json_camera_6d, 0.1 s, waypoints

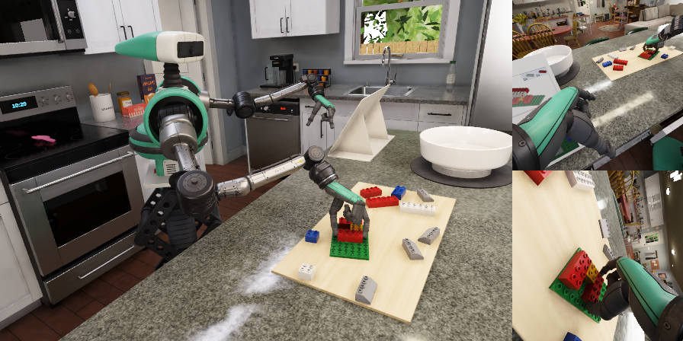R 247 166 944, -6 99 -9, 96 4 -28, 36, tips 13 15 124, 14 87 124, 6 45 63, -10 43 56, -22 42 51. L 274 -195 1505, -26 97 -3, -75 -18 64, 72, tips 15 12 123, 16 -106 124, 6 -43 75, -10 -40 67, -21 -39 59. Base. Camera 1468, -7 -93 -36
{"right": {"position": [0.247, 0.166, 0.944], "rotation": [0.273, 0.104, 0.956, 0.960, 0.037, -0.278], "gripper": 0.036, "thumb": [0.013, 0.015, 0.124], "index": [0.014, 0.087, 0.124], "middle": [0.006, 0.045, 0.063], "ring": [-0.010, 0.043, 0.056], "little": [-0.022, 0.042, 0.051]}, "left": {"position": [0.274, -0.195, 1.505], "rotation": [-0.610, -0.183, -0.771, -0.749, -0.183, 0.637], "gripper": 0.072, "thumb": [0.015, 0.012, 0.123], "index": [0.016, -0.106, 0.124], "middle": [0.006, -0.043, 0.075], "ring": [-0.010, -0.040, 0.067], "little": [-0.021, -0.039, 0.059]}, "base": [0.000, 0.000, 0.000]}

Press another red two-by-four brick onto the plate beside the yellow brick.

{"right": {"position": [0.247, 0.167, 0.944], "rotation": [0.267, 0.105, 0.958, 0.961, 0.047, -0.273], "gripper": 0.039, "thumb": [0.013, 0.013, 0.124], "index": [0.013, 0.090, 0.124], "middle": [0.007, 0.045, 0.063], "ring": [-0.010, 0.043, 0.056], "little": [-0.021, 0.042, 0.051]}, "left": {"position": [0.274, -0.195, 1.505], "rotation": [-0.610, -0.184, -0.771, -0.749, -0.183, 0.637], "gripper": 0.071, "thumb": [0.015, 0.012, 0.123], "index": [0.016, -0.106, 0.124], "middle": [0.006, -0.043, 0.075], "ring": [-0.010, -0.040, 0.066], "little": [-0.022, -0.038, 0.060]}, "base": [0.000, 0.000, 0.000]}
